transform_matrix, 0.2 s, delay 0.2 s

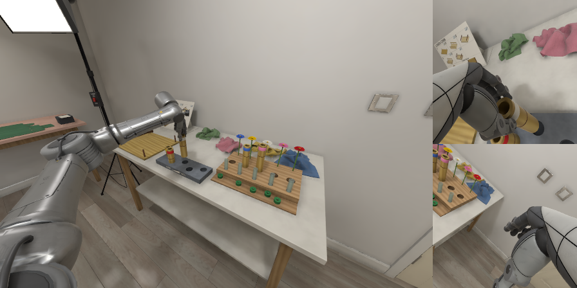R 413 -381 372, 0 0 -100, 100 0 0, 104, tips 9 -10 133, 25 112 135, 7 113 135, -11 113 131. L 755 472 197, 0 0 -100, -95 -31 0, 30, tips 15 -27 134, 26 -73 135, 6 -73 135, -11 -46 60. Base. Head 21 27. Camera 140 33 522, 83 32 -45, 36 -93 0
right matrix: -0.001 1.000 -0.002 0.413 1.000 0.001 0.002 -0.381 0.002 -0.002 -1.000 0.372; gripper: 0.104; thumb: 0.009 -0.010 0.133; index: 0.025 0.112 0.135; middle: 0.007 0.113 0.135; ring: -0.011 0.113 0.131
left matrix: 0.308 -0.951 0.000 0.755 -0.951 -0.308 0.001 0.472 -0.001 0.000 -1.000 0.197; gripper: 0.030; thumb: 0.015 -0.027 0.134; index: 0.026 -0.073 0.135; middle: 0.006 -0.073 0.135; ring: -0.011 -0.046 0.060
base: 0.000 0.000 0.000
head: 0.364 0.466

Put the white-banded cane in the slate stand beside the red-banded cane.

right matrix: -0.001 1.000 -0.001 0.413 1.000 0.001 0.001 -0.381 0.001 -0.001 -1.000 0.371
left matrix: 0.308 -0.951 0.003 0.756 -0.951 -0.308 0.001 0.472 0.000 -0.003 -1.000 0.163; gripper: 0.016; thumb: 0.015 -0.045 0.129; index: 0.025 -0.064 0.133; middle: 0.007 -0.066 0.133; ring: -0.011 -0.045 0.061
